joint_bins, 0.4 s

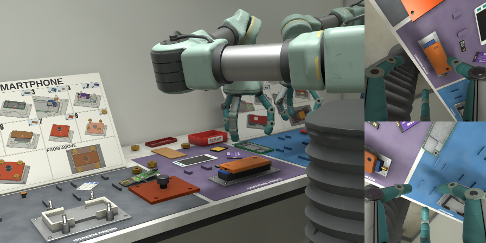R joints 118 68 -118 131 -114 99 -34, 358 -324 120, 0 0 -100, -45 -89 0, 59, tips 0 -38 140, 33 18 139, -33 19 140. L joints 87 4 -79 102 -136 127 26, 406 -64 133, 0 0 -100, 90 -44 0, 99, tips 0 58 147, 50 -29 147, -50 -29 147. Torso joints 327. Base. Camera -11 897 379, 51 -83 -20, -86 -51 -5

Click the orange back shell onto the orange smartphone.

128 128 128 128 128 128 128 107 128 128 128 128 128 128 128 128 128 133 132 130 131 133 130 126 179 128 128 128 128 128 128 128 128 128 128 128 128 128
